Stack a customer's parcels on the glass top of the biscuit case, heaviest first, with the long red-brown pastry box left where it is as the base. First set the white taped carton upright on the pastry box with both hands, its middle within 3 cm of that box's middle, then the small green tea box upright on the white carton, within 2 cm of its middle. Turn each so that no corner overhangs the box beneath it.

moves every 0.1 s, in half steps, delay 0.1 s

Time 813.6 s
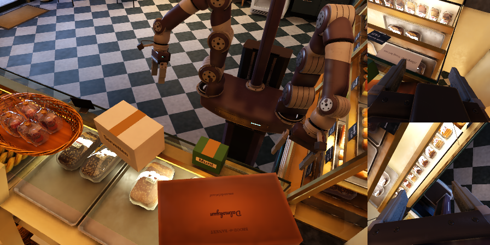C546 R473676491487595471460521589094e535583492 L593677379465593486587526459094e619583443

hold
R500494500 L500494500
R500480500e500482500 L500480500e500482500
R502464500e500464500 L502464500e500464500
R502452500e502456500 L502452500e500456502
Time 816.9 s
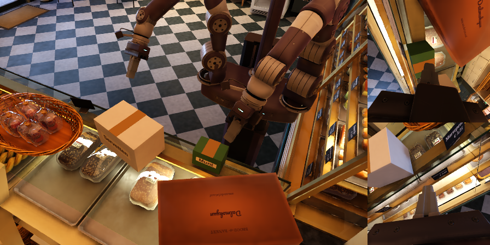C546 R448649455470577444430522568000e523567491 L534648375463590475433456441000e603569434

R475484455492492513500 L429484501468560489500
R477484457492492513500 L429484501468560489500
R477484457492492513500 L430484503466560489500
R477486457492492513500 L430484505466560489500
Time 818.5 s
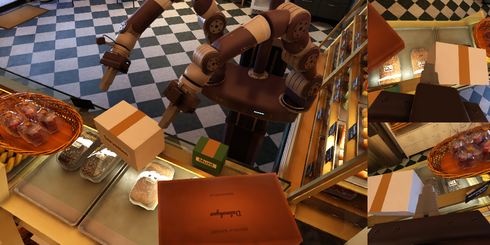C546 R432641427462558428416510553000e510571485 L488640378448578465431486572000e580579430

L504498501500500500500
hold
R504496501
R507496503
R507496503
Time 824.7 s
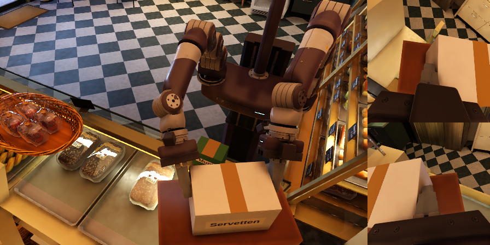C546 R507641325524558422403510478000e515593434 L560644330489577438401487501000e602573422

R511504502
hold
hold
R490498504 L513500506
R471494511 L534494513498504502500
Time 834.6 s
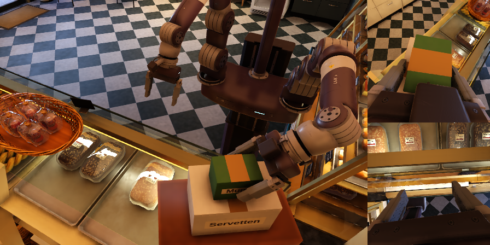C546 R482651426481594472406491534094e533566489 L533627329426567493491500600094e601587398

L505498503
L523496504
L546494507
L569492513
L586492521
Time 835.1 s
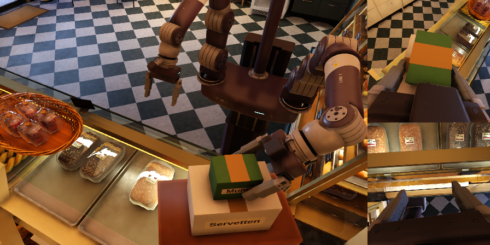C546 R482651425481594472406491534094e533566489 L539627329426567493491500600094e605584401

L596492529
L597494537
L592496546
L586498555
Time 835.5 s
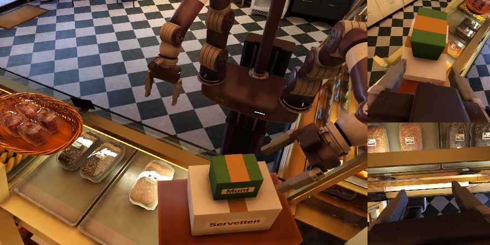C546 R483651426481594472406491534094e533566489 L560625335425566492490501600094e615576410

L572498558
L561498555
L548500549
L536500539
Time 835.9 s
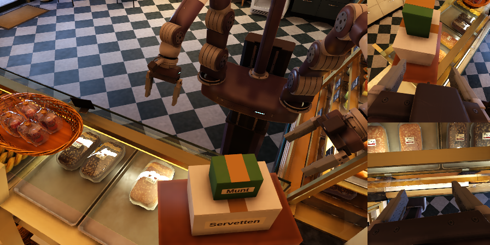C546 R482651426481594472406491534094e533566489 L574625346425566492490501600094e620571420

L520500523
hold
hold
hold
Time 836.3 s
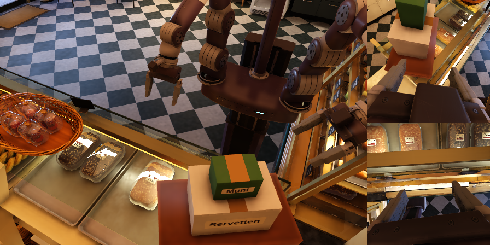C546 R483651426481594472406491534094e533566489 L578625350425566493491500600094e620570422

hold
L501498504
hold
hold
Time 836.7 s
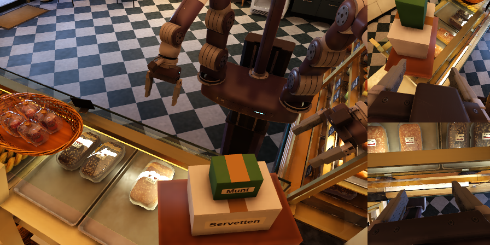C546 R482651425481594472406491534094e533566489 L578625350425566493491500600094e620570422

hold
hold
hold
hold
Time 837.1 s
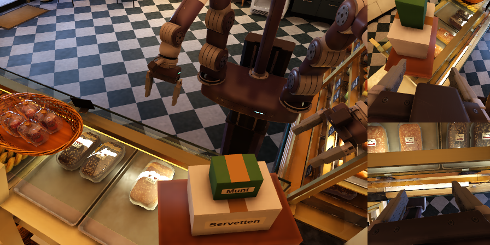C546 R482651425481594472406491534094e533566489 L578625350426566493491500600094e620570422

hold
hold
hold
hold
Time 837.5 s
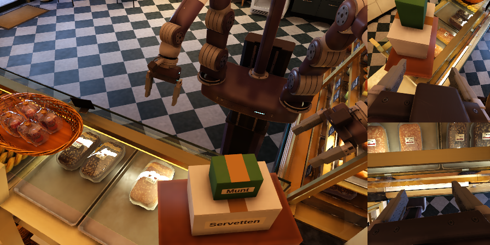C546 R482651425481594472406491534094e533566489 L578625350425566493491500600094e620570422

done
